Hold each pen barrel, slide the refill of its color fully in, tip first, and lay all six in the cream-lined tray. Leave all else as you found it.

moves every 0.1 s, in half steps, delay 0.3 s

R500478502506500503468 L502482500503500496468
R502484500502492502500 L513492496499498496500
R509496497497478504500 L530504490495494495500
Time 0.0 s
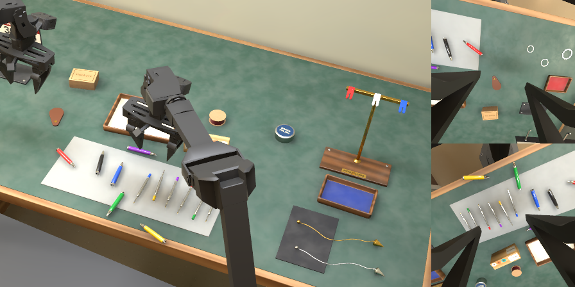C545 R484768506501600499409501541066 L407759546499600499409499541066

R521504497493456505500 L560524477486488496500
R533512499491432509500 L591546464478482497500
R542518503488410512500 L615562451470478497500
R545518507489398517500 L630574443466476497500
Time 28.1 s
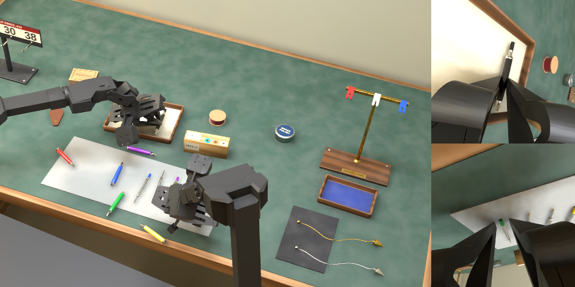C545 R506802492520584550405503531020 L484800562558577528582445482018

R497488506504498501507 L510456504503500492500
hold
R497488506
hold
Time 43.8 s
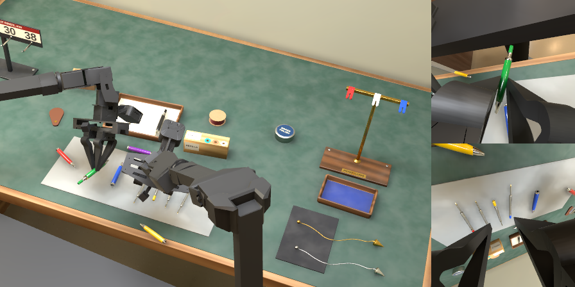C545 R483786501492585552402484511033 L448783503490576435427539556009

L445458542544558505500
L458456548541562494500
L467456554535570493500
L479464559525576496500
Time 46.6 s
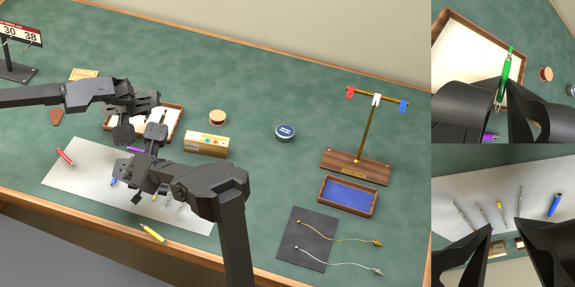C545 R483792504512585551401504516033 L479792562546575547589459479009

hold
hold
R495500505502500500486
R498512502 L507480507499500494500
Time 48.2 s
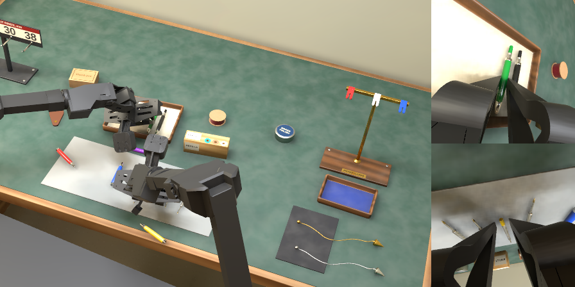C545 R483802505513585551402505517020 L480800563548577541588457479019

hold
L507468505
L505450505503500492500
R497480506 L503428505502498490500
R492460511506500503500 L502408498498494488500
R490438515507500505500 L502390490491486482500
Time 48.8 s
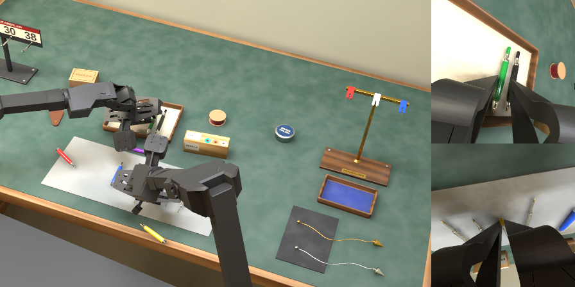C545 R483802505513585551402504517004 L479800563548577541588457479017

R496416512503498507500 L506382475476470474500
R505398507498496510500 L511382457461454464517
R522396489487492518500 L514394437448440457500
R537406471476488525500 L516406426438430456500
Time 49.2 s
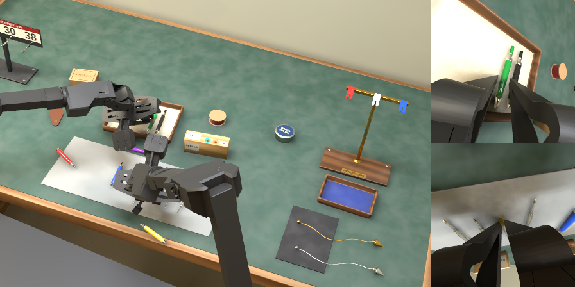C545 R483801504513586550401506516004 L478798562547579540588454488017

R547416457470484536500 L517414420434422455500
R553426446471480546500 L517416420432420457500
R553430446477480555500 L517418418429418461500
R552430449488482563500 L517418416429418463500
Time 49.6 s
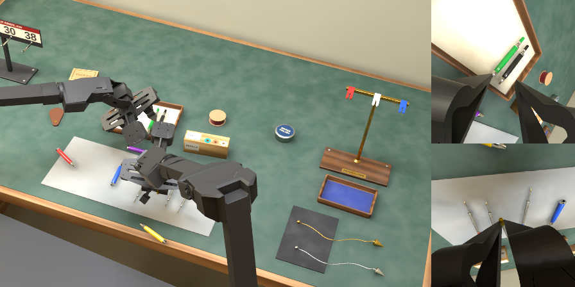C545 R488791500503593537400500507004 L478794552547582531573443538034

R552432451503486569500 L515420415428416467500
R552432453515492571500 L516420413430416469500
R551432455530500567500 L516420413430416471500
R551432461537506560500 L516418413429414475500
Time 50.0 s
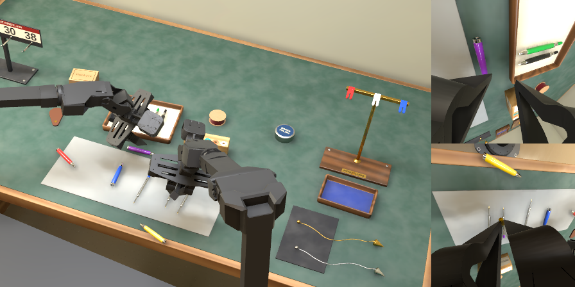C545 R496785491471593523404471494004 L479794539548585521535460585034

R543438470539512549500 L518414412429414477500
R536448479533512535500 L520412412428414479500
R522460489523510522500 L522412412430414481500
L520418412429414485500
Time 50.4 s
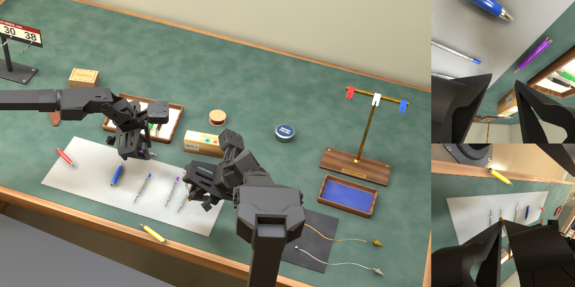C545 R504779484443575534419444486004 L480793526548587510485497599034

R504476499509504505500 L518442414430412493500
L515462415429412499500
L515466417429412503500
L513472415430412505500
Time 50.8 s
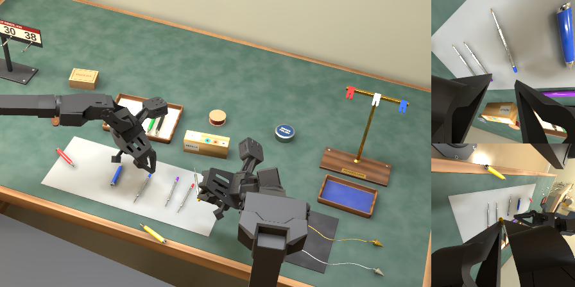C545 R506777482438567541423437485004 L481792513547588500439532573034

L511478415430412509500
R500480502 L512478413431412514500
L510478412431414516500
L508478412430414519500
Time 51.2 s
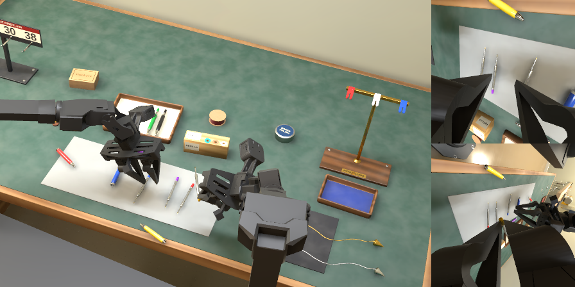C545 R506777482438566541424437485004 L483790500546588489414547517034

L508478412432414522500
L510478412435416524500
L512484423444428522500
L512494435453442517500
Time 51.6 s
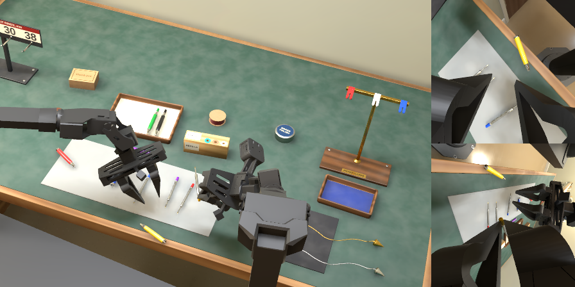C545 R506777482438566542424437485004 L483790488544587478416532457034

L509508457468462511500
L504514474481478505500
L504510488492490501500
L501502494496494499500
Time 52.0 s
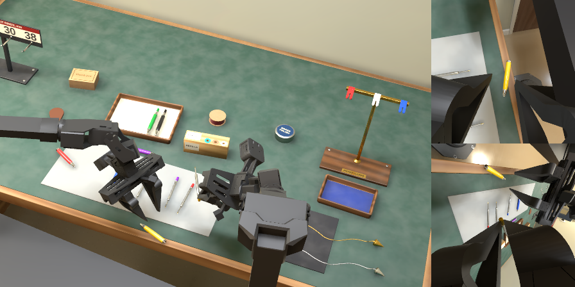C545 R506777482438566542424437485004 L484791478542585470435505424034

hold
L503490494
L505488495498500498487
L505492495
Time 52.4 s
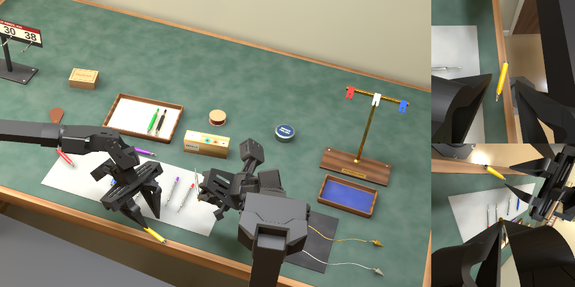C545 R506777482438566541424437485004 L484794477542585469439502421034

L507502495
L509512495499502496500
L510522498
L512524498
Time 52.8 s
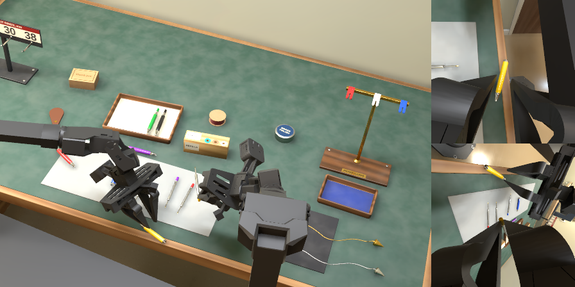C545 R506777482438566541424437485004 L483796477542586469439501421021

L510522500
L510516502
L509506505501498496500
L507500505
